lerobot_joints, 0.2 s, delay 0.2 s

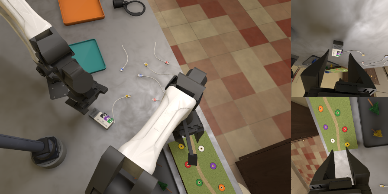R joints 37 32 70 73 109 -48, 433 -130 106, 25 -22 -94, -96 7 -27, 37. L joints 63 -28 140 43 94 7, 161 115 63, 26 -35 -90, 82 57 2, 59. Camera 209 -220 733, 20 40 -89, 94 -33 7
{"right_j1.pos": 36.6, "right_j2.pos": 32.3, "right_j3.pos": 70.5, "right_j4.pos": 72.9, "right_j5.pos": 108.8, "right_j6.pos": -48.5, "right_grip.pos": 49, "left_j1.pos": 63.4, "left_j2.pos": -28.1, "left_j3.pos": 139.8, "left_j4.pos": 43.0, "left_j5.pos": 94.2, "left_j6.pos": 6.7, "left_grip.pos": 79}

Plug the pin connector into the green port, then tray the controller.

{"right_j1.pos": 45.1, "right_j2.pos": 32.9, "right_j3.pos": 70.4, "right_j4.pos": 70.0, "right_j5.pos": 113.5, "right_j6.pos": -61.7, "right_grip.pos": 49, "left_j1.pos": 64.0, "left_j2.pos": -28.6, "left_j3.pos": 140.3, "left_j4.pos": 41.4, "left_j5.pos": 94.9, "left_j6.pos": 7.0, "left_grip.pos": 79}
